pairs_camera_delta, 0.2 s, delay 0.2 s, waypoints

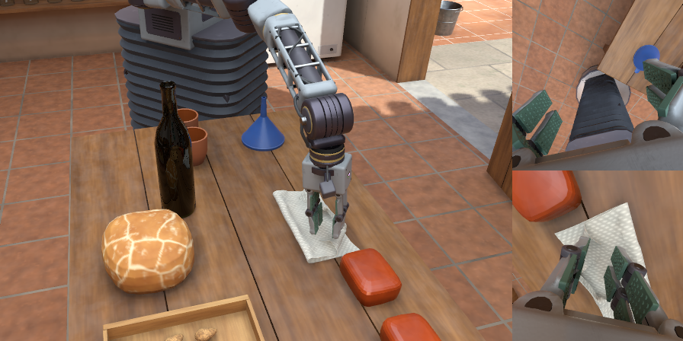R 141 102 1016, 8 85 52, -92 -14 37, 32. L 193 -469 1269, -1 83 56, -48 49 -73, 112. Camera 703, 1 -83 -56

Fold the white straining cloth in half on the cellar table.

R: position x=-4 y=+19 z=+15 rotation rx=+0.0 ry=-0.1 rz=-0.1 | L: position x=+0 y=+0 z=+0 rotation rx=-0.1 ry=+0.0 rz=+0.0
